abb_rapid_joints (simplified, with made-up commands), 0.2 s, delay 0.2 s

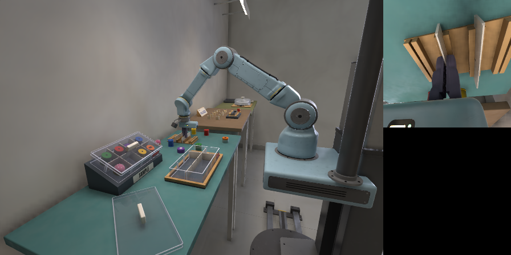R joints 10 49 1 90 -14 48 70, 626 -86 38, 0 0 -100, 100 0 0, 2. Torso joints 502. Camera 193 870 375, 36 -89 -27, -93 -37 -3
MoveAbsJ [9.5,49.1,1.4,90.1,-14.1,47.8,70.2], v10, fine, tool0;
g_MoveTo 1.7;
Set_torso [502.5];

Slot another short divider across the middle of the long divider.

MoveAbsJ [9.2,43.7,2.4,91.4,-16.3,52.7,65.0], v200, fine, tool0;
g_MoveTo 0.0;
